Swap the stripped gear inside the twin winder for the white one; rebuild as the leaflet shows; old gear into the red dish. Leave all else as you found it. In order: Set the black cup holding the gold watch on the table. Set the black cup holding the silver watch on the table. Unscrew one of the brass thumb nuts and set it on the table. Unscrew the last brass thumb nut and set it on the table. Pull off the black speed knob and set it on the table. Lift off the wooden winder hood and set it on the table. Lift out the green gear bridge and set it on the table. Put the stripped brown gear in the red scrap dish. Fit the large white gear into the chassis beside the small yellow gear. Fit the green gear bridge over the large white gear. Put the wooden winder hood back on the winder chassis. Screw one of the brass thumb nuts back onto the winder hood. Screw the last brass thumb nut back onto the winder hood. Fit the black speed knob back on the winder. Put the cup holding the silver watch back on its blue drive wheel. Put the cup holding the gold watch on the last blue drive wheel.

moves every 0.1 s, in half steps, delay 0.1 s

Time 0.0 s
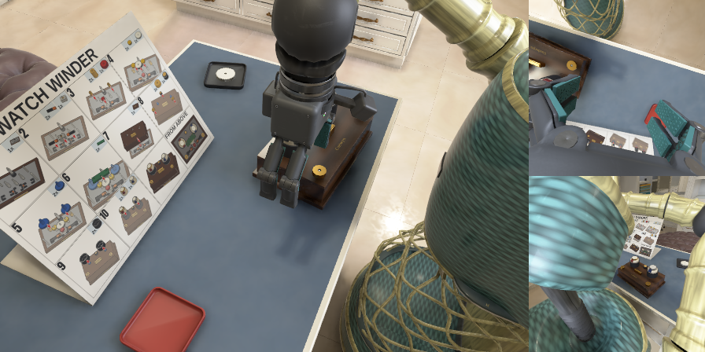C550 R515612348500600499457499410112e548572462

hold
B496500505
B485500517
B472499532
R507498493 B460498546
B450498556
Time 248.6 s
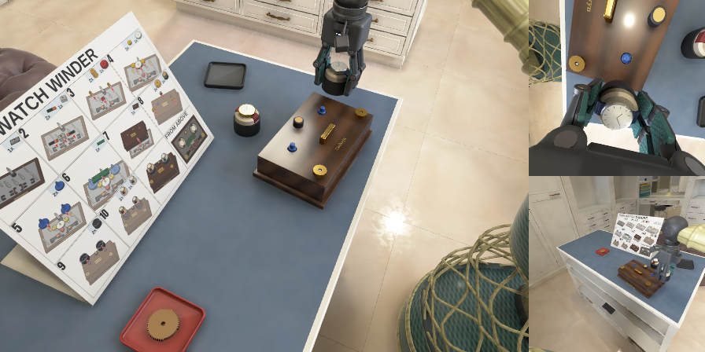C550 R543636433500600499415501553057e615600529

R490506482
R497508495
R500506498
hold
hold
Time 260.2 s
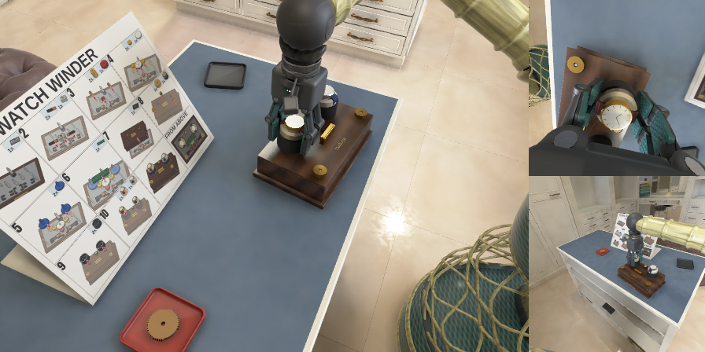C550 R518638393500600499415500552057e583590494

R500508500
R500504500
hold
hold
hold
R502508500
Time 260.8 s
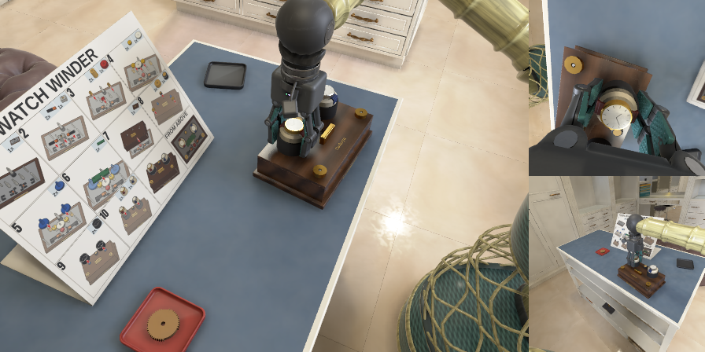C550 R518640393500600498415501552057e583591494

R502518500
R500522500
R500530498
hold
hold
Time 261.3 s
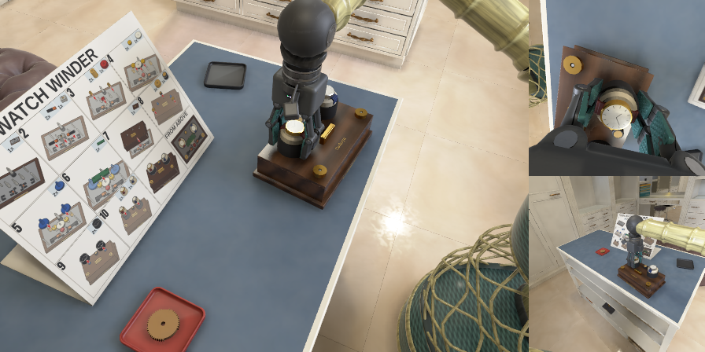C550 R518641393499600498415500552057e583592495

R498518500
R498506500
R498494500e498504498
R500482498
R500482500
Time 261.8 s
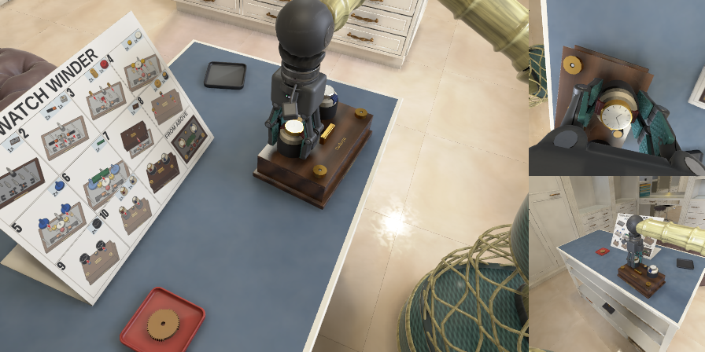C550 R518641393500600498415501552057e583592495

hold
hold
R500502498
R500512498502500500519
hold
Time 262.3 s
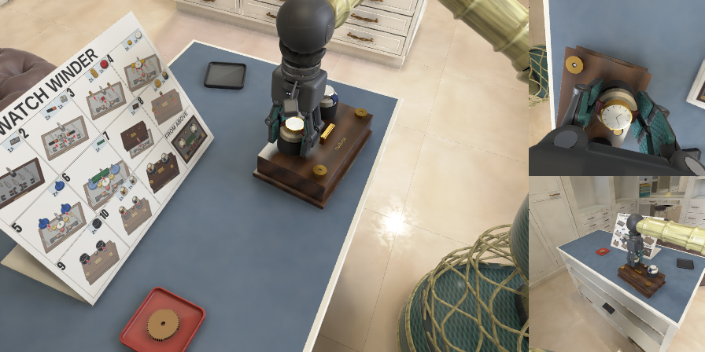C550 R518640393500600498415501552057e583592495

R500504500
hold
R500498500
R500482500
R500462500
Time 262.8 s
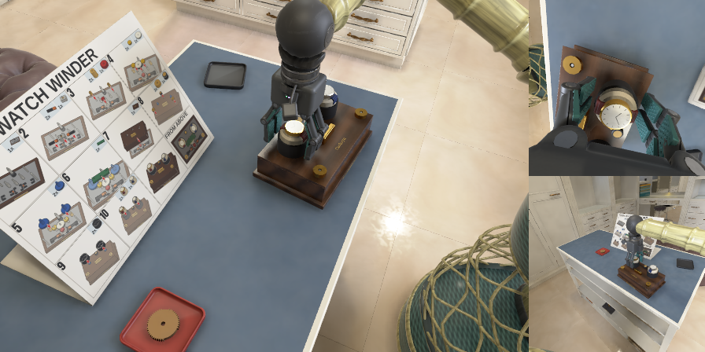C550 R518641393500600499415500552076e583592494

R502434498
R502416498500500500536
R507406494
R516408490e509466484
R532418479
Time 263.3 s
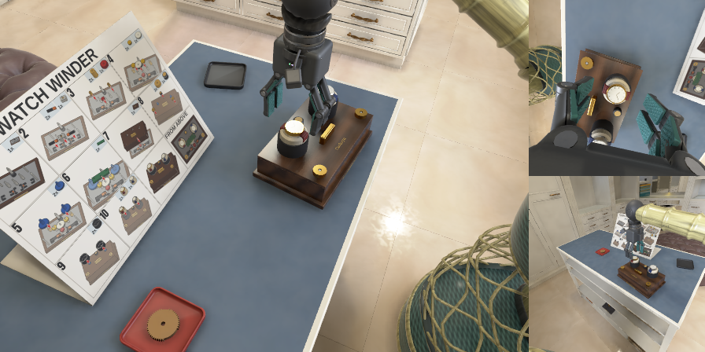C550 R519623393500600499415500552091e585584492

R545432470
R543448472
R531466481
R512486491
R503496497
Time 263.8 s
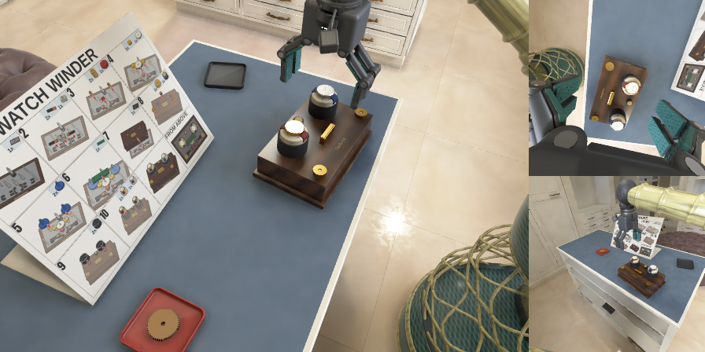C550 R528606387499600499415500552112e588575488

hold
hold
hold
hold
hold
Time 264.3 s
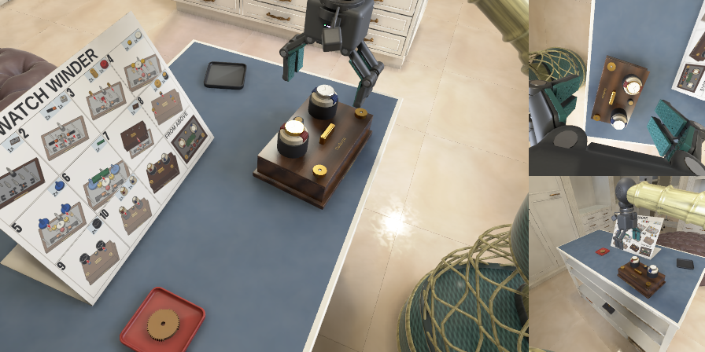C550 R529605386500600499415500552112e588575488

hold
hold
hold
hold
hold
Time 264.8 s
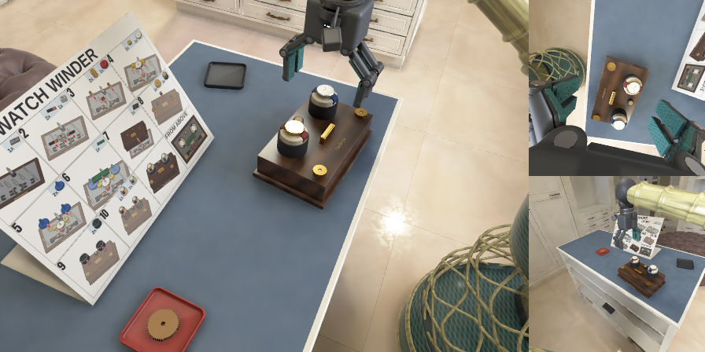C550 R529605386500600499415500552112e588575488

done
